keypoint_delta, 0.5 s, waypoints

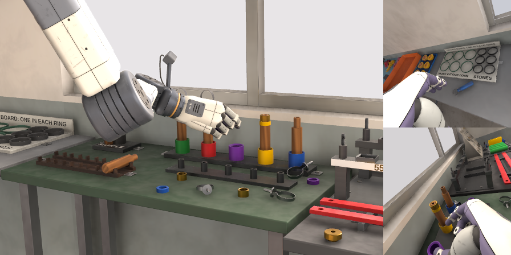R 69 305 1409, 46 55 70, 84 -1 -54, 29, tips 15 17 124, 15 77 126, 7 44 74, -10 41 65, -22 40 59. L -619 72 1462, 0 100 0, 23 0 -97, 96, tips 15 12 123, 21 -106 124, 4 -106 125, -13 -107 122, -28 -104 102. Base. Camera 1220, -1 22 98, 100 3 0

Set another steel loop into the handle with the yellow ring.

R656528465461581424460578423t500501500i500500500m500499499r500500500l500500501 L500500500 B500500500
